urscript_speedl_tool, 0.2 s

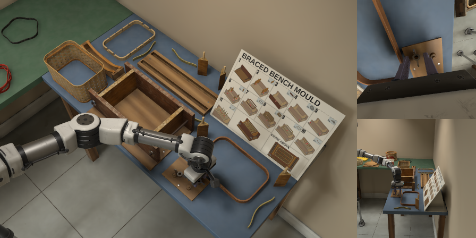R 66 1230 540, 0 100 0, -71 0 -70, 35. Base. Camera 1264, 0 84 54, 100 1 0

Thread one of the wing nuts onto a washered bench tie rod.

speedl(in_tool([0.000, 0.000, 0.043, 0.00, 0.00, 0.00]), a=5)
rq_move(175)
set_base([0.000, 0.000, 0.00])
